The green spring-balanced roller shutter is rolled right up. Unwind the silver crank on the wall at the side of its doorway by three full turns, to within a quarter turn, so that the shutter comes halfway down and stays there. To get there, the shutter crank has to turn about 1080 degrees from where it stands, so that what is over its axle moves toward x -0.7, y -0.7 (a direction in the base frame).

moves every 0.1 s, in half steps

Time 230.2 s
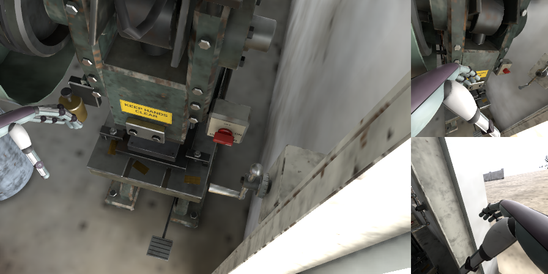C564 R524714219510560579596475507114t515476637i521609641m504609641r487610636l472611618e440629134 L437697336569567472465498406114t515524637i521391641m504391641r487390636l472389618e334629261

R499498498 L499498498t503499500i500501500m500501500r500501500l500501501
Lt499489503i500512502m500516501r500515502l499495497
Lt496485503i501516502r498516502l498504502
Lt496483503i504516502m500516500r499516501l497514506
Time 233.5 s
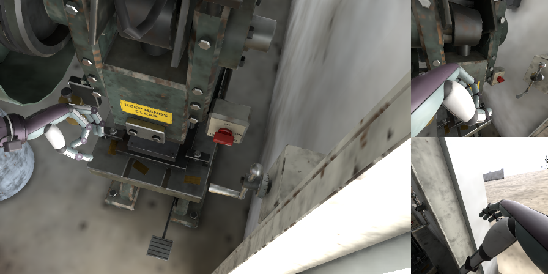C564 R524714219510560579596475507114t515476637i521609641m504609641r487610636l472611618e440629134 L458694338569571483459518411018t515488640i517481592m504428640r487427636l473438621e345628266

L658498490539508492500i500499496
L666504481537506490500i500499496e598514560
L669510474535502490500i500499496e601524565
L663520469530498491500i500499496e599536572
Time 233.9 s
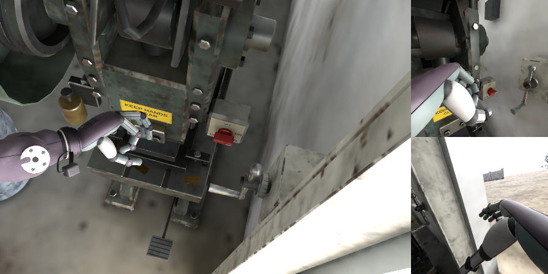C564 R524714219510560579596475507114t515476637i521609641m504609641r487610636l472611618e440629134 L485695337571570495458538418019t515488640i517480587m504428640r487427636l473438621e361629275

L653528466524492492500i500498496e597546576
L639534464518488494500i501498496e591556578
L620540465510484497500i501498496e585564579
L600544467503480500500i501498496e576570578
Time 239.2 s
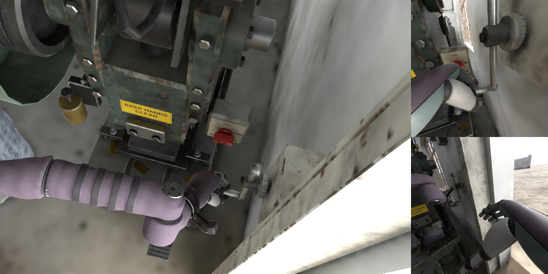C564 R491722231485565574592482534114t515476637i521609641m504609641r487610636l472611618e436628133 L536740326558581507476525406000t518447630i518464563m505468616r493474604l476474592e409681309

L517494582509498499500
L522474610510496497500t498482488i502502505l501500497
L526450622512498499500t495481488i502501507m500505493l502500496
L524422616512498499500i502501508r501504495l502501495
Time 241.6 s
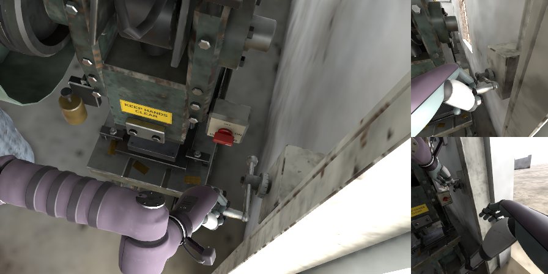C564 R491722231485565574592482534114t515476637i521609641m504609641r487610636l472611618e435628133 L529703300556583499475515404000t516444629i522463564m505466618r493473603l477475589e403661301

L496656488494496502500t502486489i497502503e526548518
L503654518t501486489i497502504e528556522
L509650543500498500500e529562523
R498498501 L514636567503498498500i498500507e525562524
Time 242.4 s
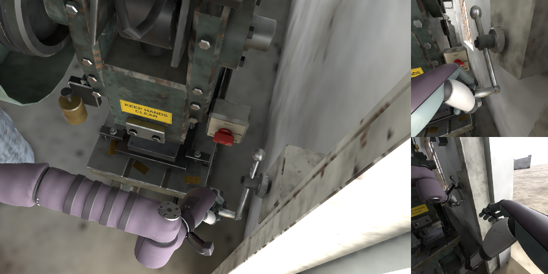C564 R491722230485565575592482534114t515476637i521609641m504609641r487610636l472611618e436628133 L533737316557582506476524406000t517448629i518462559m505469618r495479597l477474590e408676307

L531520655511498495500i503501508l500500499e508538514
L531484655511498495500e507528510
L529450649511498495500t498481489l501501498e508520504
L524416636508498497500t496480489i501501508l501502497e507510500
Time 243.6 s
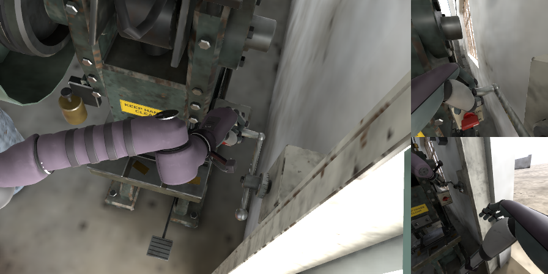C564 R491722232485565574592482534114t515476637i521609641m504609641r487610636l472611618e435628132 L542702352559579516478534409000t516446630i520464564m505468618r494475601l476473592e411675305

L471368398488500501500t502484489i501502504l499495506
L468392380486500501500i500502505l500499500
L465414370486500501500t500484489i499501506l501503496
L467440373486498501500i498502504l501505494
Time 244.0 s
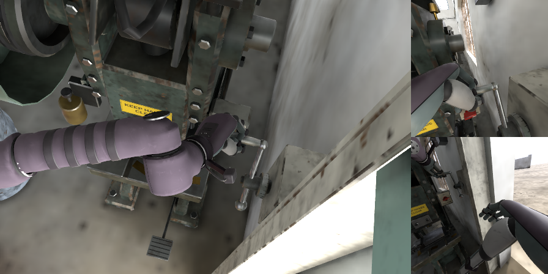C564 R491722231485565574592482534114t515476637i521609641m504609641r487610636l472611618e435628132 L538687336558581509477528407000t516445630i520464564m505466618r493472605l476472592e408666302

L471462388488498501500t498484488i498502504
L479478416t497484489i498502505
L487486448496498501500t496484488i499501505
Lt495484488i500501507
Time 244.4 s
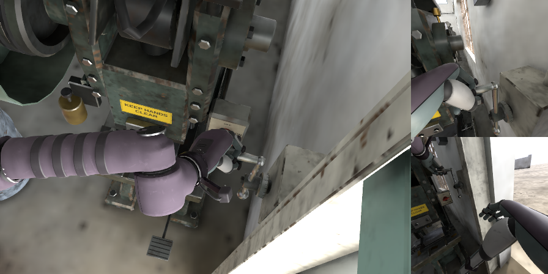C564 R491722231485565574592482534114t515476637i521609641m504609641r487610636l472611618e435628133 L535685327558581506476524406000t516444630i518463564m505466618r493472605l477475589e405661300

Lt494484487i502501507
L494490475
hold
L492492461498496501500
L485498439496496501500
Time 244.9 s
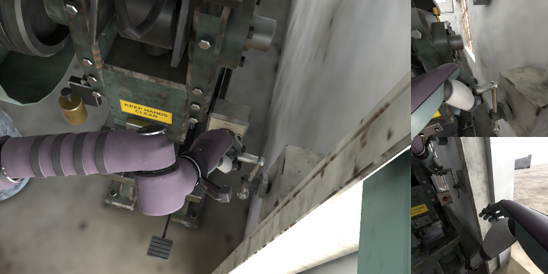C564 R491722232485565574592482534114t515476637i521609641m504609641r487610636l472611618e435628133 L535685326557582505476523406000t516444629i520463565m505465618r492471605l477475589e405661300

L478510408491496501500e499494496
L472532379487496502500e498492497
L473576371486496505500t502487489i499503502e500496497
L471588375486496505500
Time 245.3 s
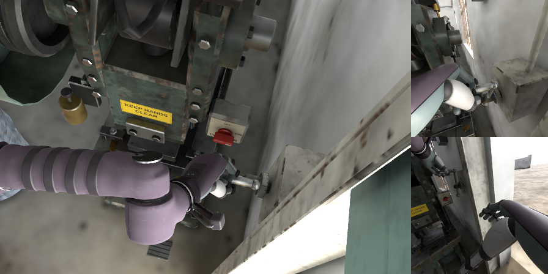C564 R490722231485565574592482534114t515476637i521609641m504609641r487610636l472611618e435628133 L531688311557582501475519405000t516443629i519463563m505464619r492470606l477475589e403660300

L475616394486496505500t503487489
L481636420i502502505
L488650449i503501506
L495664476i503501507e534554520
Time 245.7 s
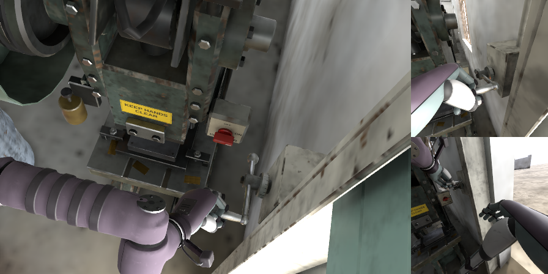C564 R491722231485565574592482534114t515476637i521609641m504609641r487610636l472611618e436628133 L529705299556583499475516404000t516445629i520464562m505466618r493473603l477475589e402660300

L502664506t501485489e533564525
R500498500 L509664536497496502500e533570528
L514652564502496499500e532570527
L520634589506496498500e529570526
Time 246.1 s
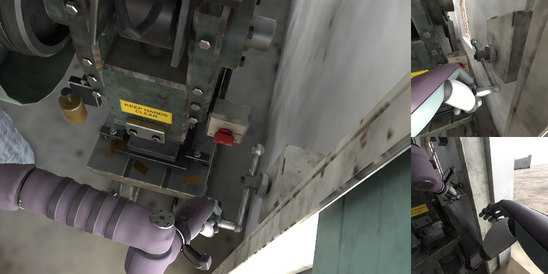C564 R491722230485565574592482534114t515476637i521609641m504609641r487610636l472611618e436628133 L530725304556583501476518405000t516446629i522463561m505468618r494477598l477475589e406668304

L525614613508496497500t500483489i497500507e526570526
L529588632509498496500t498483489i497500508e524564522
L532558650509498496500t497482489i497500508e520558520
R502500506 L533526661512498496500t495481488i497500508l500499499e511542515
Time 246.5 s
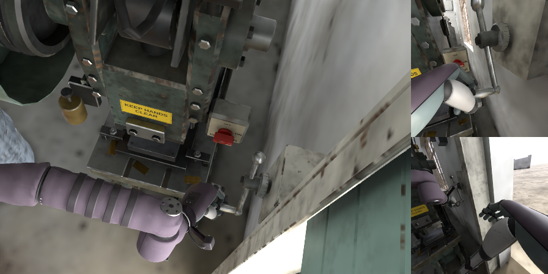C564 R491722230485565575592482534114t515476637i521609641m504609641r487610636l472611618e435628133 L535739320558581507476525406000t517449629i520463560m505470618r495479597l477475590e409676307

L531486663512496496500l501499498e510532510
L529450657510496497500
L524414638509498499500
R495498496 L519384615506498498500
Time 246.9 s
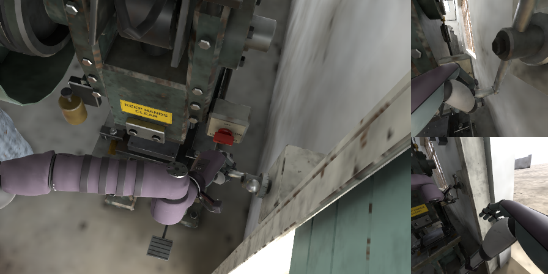C564 R491722232485565574592482534114t515476637i521609641m504609641r487610636l472611618e436628133 L540736343560579514478534409000t517448629i518462561m505470618r495479598l476471592e411681308

L512362588504498499500t501482490i503502506l500505496
R494498495 L506344563503498500500t501482489i503501507l500506494
R495498496 L498332531i503501507
L490326500498500501500i502501508l500505493
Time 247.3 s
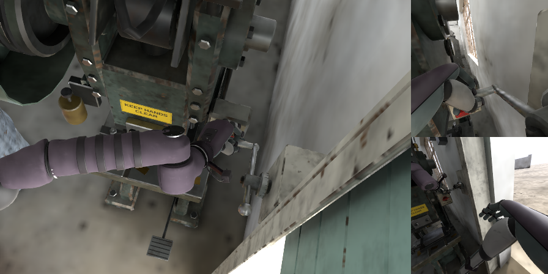C564 R491722232485565574592482534114t515476637i521609641m504609641r487610636l472611618e435628133 L543717355560578517478537409000t517447629i521463563m505468618r494478599l476476587e412679306

L484328467494500502500t500483489i500500508
L479338436491500501500t499483488i499500507l501501499
L473352411488500501500
L469372389488500501500t500484488i497503502l500495506e488448479
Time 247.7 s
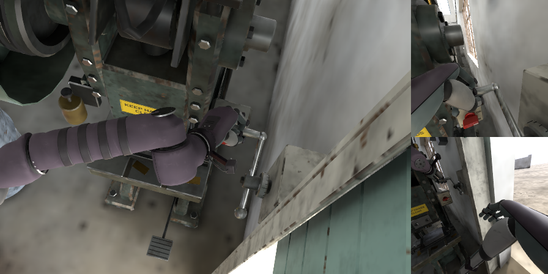C564 R491722232485565574592482534114t515476637i521609641m504609641r487610636l472611618e435628133 L540696348559580514477533408000t516446630i521463566m505467618r493473604l477478585e410671303

L466398371486500501500t499484488i496504500l500496505e482450481
L464424358484498502500t498484488i496504500e480454480
L462454352482498503500t497484488i497504500e480454480
L461484348482498503500t496484487i501504501e482460481
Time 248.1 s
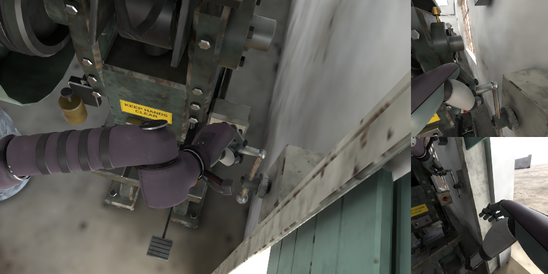C564 R491722231485565574592482534114t515476637i521609641m504609641r487610636l472611618e435628133 L536685329558581507477524406000t516444629i517464564m505466618r493472605l477474589e406663301

L461514350484498505500i503503503e485468486
L463546357484498505500e490478490
L471594368486496505500t502486489i503501505e498490494
L471604385486496505500i503501507
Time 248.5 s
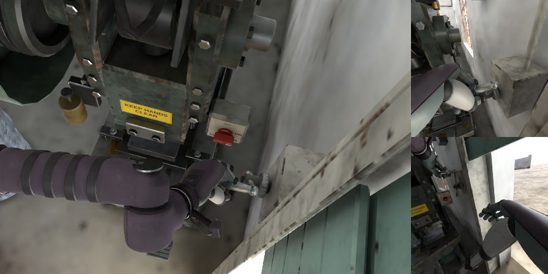C564 R491722231485565574592482534114t515476637i521609641m504609641r487610636l472611618e435628133 L531690309557582501475518405000t516444629i519464563m505465618r492471605l477474589e402659300

L477628410
L484642437488496504500t501486488i503501507
L490656465t500486488
L498666494494496502500
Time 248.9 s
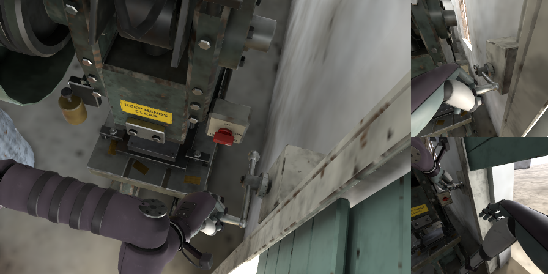C564 R491722231485565574592482534114t515476637i521609641m504609641r487610636l472611618e436628133 L529708299556583499475515404000t516446629i521464562m505467618r493473603l477474589e403660300

R498498501 L505664524498496501500t498484488i500500508e533568528
L510658552500496500500e532574531
R498498501 L516640577503496498500e531574529
L522624602506496498500e529570526
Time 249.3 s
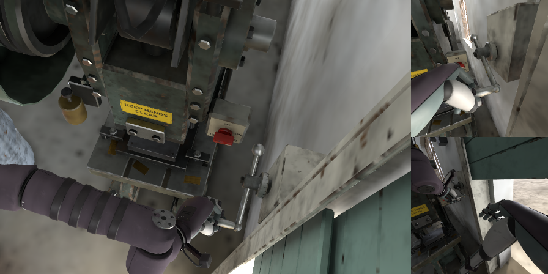C564 R491722231485565574592482534114t515476637i521609641m504609641r487610636l472611618e436628133 L530728305556583502476518405000t516446628i522463561m505468618r495478598l477474589e406668304

R501500502 L525598620508496497500t501484489i497501507e523566525
L527568629508498497500i497500508l499501499e521558522
R501500504 L524540626508498497500t499482489i497500508e514548519
L520514614505498496500i497500508l499502498e504526512
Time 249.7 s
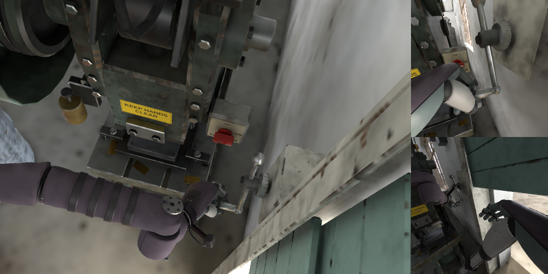C564 R491722231485565574592482534114t515476637i521609641m504609641r487610636l472611618e436628133 L535739321558581508476526406000t517449628i519462560m505470618r495479598l476474589e409676306

L514496588t498481489i498500508l500502497
L506486560t497480489i500501508
R497498500
hold
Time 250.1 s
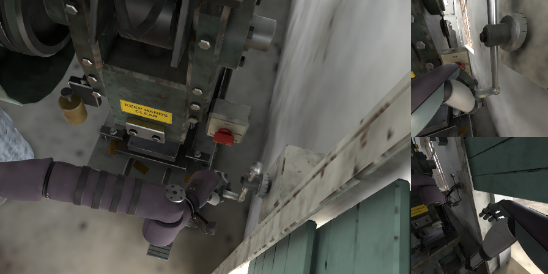C564 R491722231485565574592482534114t515476637i521609641m504609641r487610636l472611618e436628133 L536740327559580509477528407000t517449629i519462560m505470618r495479598l476475588e410678307

hold
hold
Lt497505504i501502506m500492509r498495509l499495508
Lt495526507i502501508m500489510r498493511l498494509
L496482522495498504500t499527505m500489510r497493511l498494509
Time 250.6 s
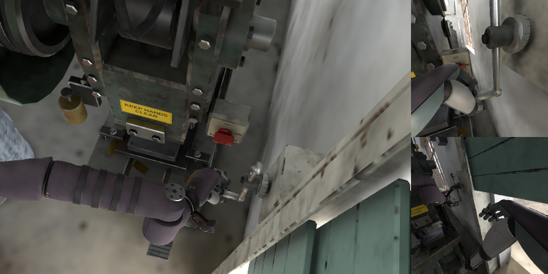C564 R491722231485565574592482534114t515476637i521609641m504609641r487610636l472611618e436628133 L536739329560580510478528407000t516464634i521464566m505465624r493474608l475472594e410677307

Lt499527502i501500507m500488509r497492510l499493508
Lt501524500i500502502m500488508r498491510l500492508
L502516499t500518501i499502499m500487508r499490509l500492508
R499498498 Lt498513502i499501497m500487508r500489509l500491507
